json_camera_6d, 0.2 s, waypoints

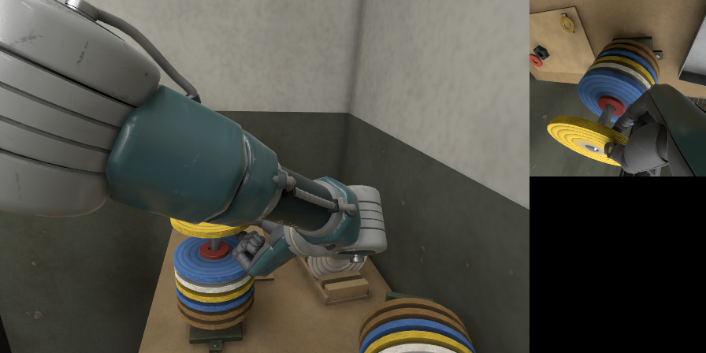R -43 81 559, -74 -33 58, -9 91 40, 0, tips 15 35 124, 16 56 125, 7 45 63, -10 43 56, -22 41 51. Base. Camera 527, 4 -93 -36
{"arm": {"position": [-0.043, 0.081, 0.559], "rotation": [0.662, -0.242, 0.709, -0.090, 0.914, 0.396], "gripper": 0.000, "thumb": [0.015, 0.035, 0.124], "index": [0.016, 0.056, 0.125], "middle": [0.007, 0.045, 0.063], "ring": [-0.010, 0.043, 0.056], "little": [-0.022, 0.041, 0.051]}, "base": [0.000, 0.000, 0.000]}

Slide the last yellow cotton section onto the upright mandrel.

{"arm": {"position": [-0.042, 0.085, 0.560], "rotation": [0.662, -0.242, 0.709, -0.091, 0.914, 0.396], "gripper": 0.000, "thumb": [0.019, 0.062, 0.113], "index": [0.021, 0.032, 0.114], "middle": [0.007, 0.045, 0.063], "ring": [-0.011, 0.042, 0.056], "little": [-0.022, 0.041, 0.051]}, "base": [0.000, 0.000, 0.000]}
